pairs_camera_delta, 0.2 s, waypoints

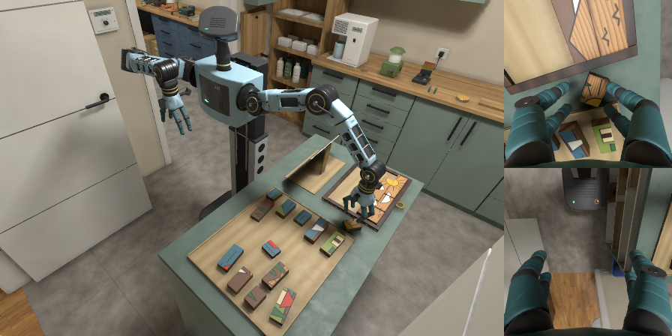R -310 -182 1132, -2 75 66, 73 46 -50, 112, tips 19 -66 131, 19 66 131, -19 66 131, -19 -66 131. L 414 177 1104, -2 75 67, 49 59 -64, 49, tips 19 32 131, 19 -33 131, -19 -32 131, -19 32 131. Base. Camera 1787, 2 -75 -66

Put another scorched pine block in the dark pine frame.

R: position x=+0 y=+0 z=+0 rotation rx=-0.1 ry=+0.0 rz=+0.0 | L: position x=-5 y=+19 z=-5 rotation rx=-0.7 ry=+13.7 rz=+12.4 grip=+1 thumb thumb_x=+0 thumb_y=+0 thumb_z=+0 index index_x=+0 index_y=+0 index_z=+0 middle middle_x=+0 middle_y=+0 middle_z=+0 ring ring_x=+0 ring_y=+1 ring_z=+0 | base forward=+0 left=+0 turn_left=+0.0
